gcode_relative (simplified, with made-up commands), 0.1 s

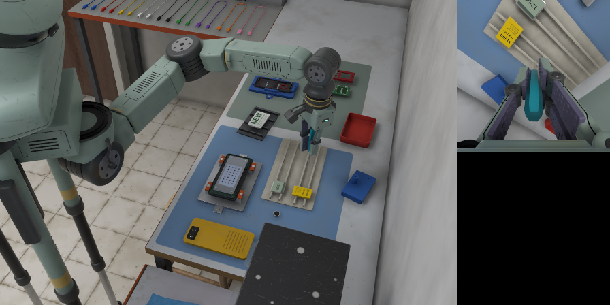R 771 32 127, 1 0 -100, -21 98 0, 12. Base. Camera 402 -781 926, 13 72 -69, 98 -19 -1

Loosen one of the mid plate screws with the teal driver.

G91 G1 X-21.8 Y10.4 Z-0.7 A0.3 B0.0 C-5.3 S0.3
